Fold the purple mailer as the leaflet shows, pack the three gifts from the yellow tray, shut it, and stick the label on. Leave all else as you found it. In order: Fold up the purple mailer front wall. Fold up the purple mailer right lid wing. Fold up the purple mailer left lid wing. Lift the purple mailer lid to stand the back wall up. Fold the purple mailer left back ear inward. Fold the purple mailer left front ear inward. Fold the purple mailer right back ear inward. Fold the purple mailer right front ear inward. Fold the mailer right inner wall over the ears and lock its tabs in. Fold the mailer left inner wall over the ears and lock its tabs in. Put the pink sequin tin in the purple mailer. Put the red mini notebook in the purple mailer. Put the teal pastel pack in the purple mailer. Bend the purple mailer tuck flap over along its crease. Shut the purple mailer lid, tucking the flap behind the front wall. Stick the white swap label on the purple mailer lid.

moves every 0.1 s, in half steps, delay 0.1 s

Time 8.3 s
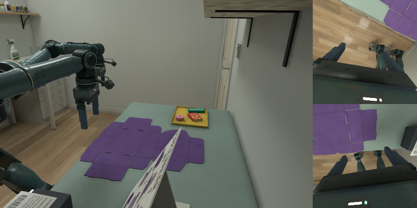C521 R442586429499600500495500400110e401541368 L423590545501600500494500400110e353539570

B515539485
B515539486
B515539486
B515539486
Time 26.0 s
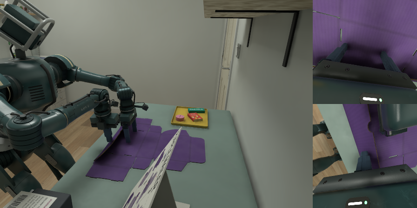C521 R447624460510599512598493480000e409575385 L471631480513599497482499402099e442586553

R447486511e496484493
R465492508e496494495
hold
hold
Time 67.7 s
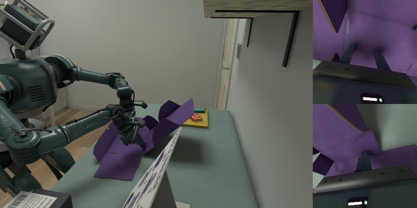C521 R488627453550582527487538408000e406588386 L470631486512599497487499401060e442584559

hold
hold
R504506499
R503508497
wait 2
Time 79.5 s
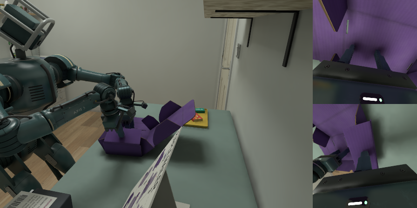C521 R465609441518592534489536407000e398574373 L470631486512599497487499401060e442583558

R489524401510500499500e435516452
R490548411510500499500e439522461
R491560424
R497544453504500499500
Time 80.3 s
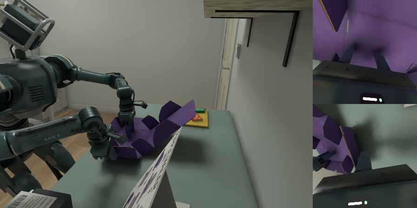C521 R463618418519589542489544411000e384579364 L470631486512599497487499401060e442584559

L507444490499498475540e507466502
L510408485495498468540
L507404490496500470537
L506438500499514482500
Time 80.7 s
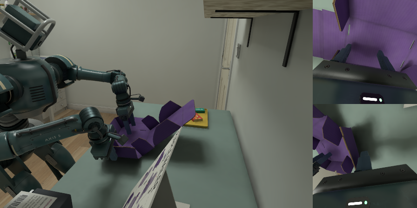C521 R463618418519589542489544411000e384579364 L471619483529596496488500401087e443576559

L508472508500530494500
L506494515502540501500
L506496515502540501500
L506496513502540501500
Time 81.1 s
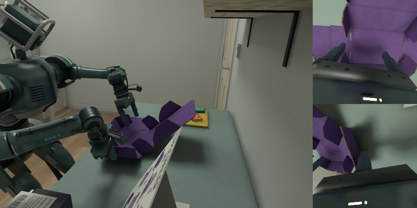C521 R463618418519589542489544411000e384579364 L472612485532594490467502406110e442574564

L506496515504540501500
L507496517504540501500
L506494515502540501500
L506494515502540501500
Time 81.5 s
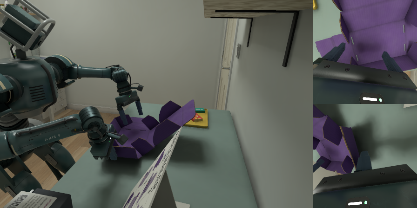C521 R463618418519589542489544411000e384579364 L474611489528595484441504419110e440574570

L504496515504540501500
L506496515504540499500e494492516
L506494515502540499500e493492519
L506494515502540501500e493494519
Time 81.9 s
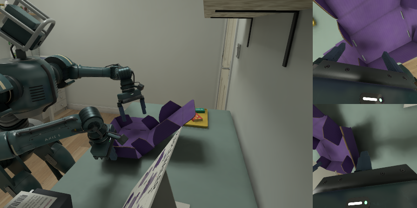C521 R463618418519589542489544411000e384579364 L475610492523595479420506440110e438572574

L504496515502540501500
L506496515504540501500
L506494515504540501500
L506494515504540501500
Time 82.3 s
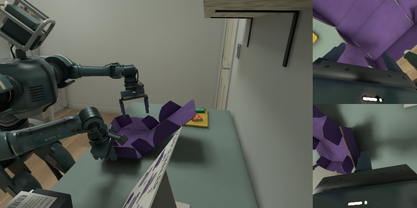C521 R463618418519589542489544411000e384579364 L476609495516596475406506466110e438572576

L506496515502540501500
L506496515502540501500
L504496515502540499500
L504494515504540499500
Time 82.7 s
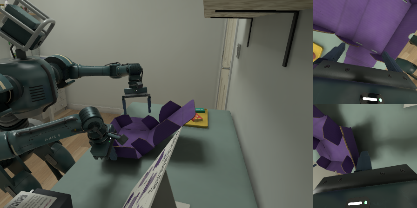C521 R463618418519589542489544411000e384579364 L477608498507596474400506495110e437572576

L506494513504538501500
L504496507502524501500
hold
hold
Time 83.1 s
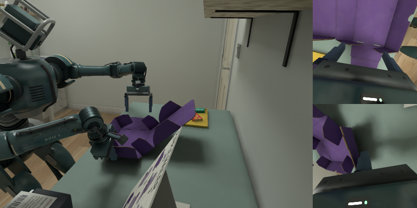C521 R463618418519589542489544411000e384579364 L478607500502597475402506516110e438571576

hold
hold
L498500501
L498498501
L498498499
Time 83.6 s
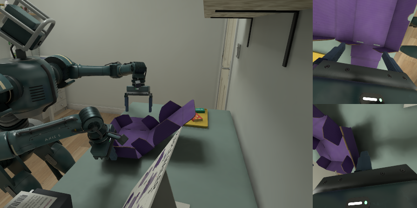C521 R463618418519589542489544411000e384579364 L478607500502597475401506516110e438571576

hold
hold
hold
L497514497500502500500
L494526493
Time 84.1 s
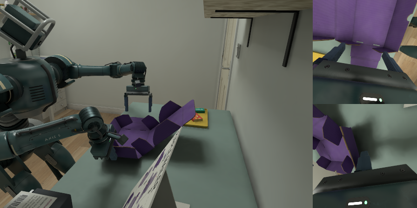C521 R463618418519589542489544411000e384579364 L477607500502597475402506516110e438572576

L496532495
L499528496
L498520501
hold
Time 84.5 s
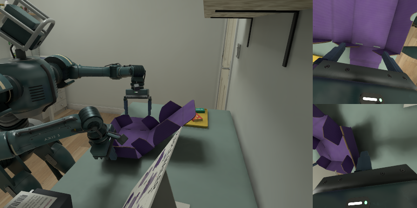C521 R463618418519589542489544411000e384579364 L477611499503597474402508517109e437573576

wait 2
L496524501502500506460
L494528502502498506460
L493532504504498507460
L493536506505496509460e499502502
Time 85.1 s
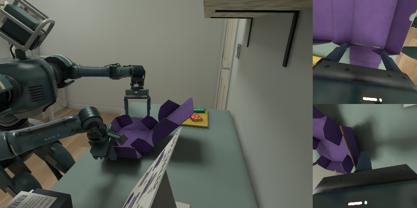C521 R462618418519589542489544411000e384579364 L476611499503596474402508516093e437574576

L495538505505496509460e499508498
L496540507505496509460e499512498
L498540507505496509460
L500536506505496509464
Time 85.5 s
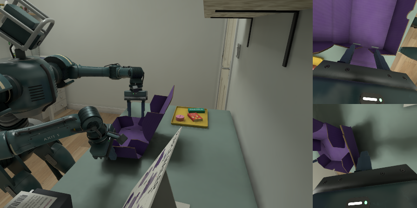C521 R462618418519589542489544411000e384579364 L474614499502597474401506515044e437574577

L499532504502496508500
L495532505502496508500
L491534507505496509500
L491536507506496513500
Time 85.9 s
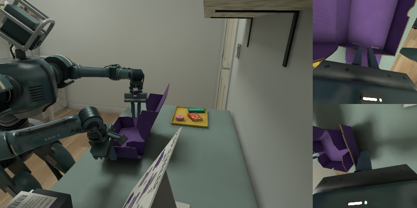C521 R463618418519589542489544411000e384579364 L475616499502596474401506513015e436575578

L491536505
hold
hold
R510484512500498500540
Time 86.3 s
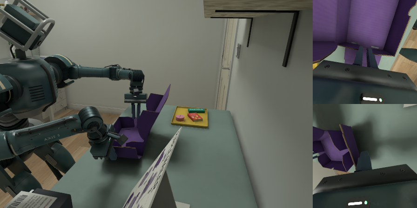C521 R463618418519589542489544411000e384579364 L474617500501597474401504512013e436575577

R518466526500496500540
R517460539500498500540
R511470547501500502532
R508480552
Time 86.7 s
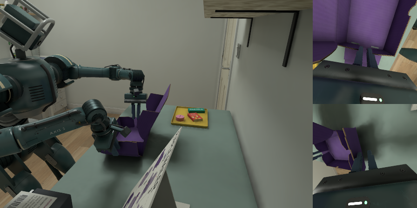C521 R465612423519589542491544411025e390577367 L474617500501597474401504512013e436575577

R509488556
R510494557
R510502557500500500500
R509512556498500501500
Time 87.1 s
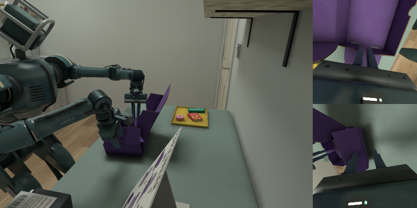C521 R466609435518589542490544411043e396577371 L474617500500597475401504512013e436575577

R508520552496500501500
R505518534
hold
hold
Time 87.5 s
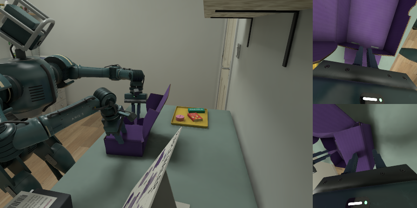C521 R467611444518590540490543410044e400578375 L474617500500597474401504512013e436575577

hold
R504518505492506488500
R503530512483512476500
R506532515475512476500e505494503
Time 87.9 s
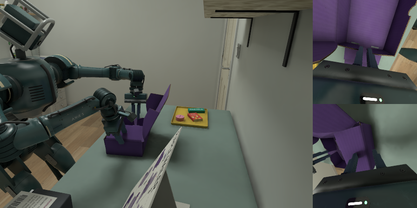C521 R467613445525589537490540409044e399578374 L474617500500597475401503512013e436575577

R511526516468510482500
R514524515464506483500
R516526512464504483500
R516532506465504485500
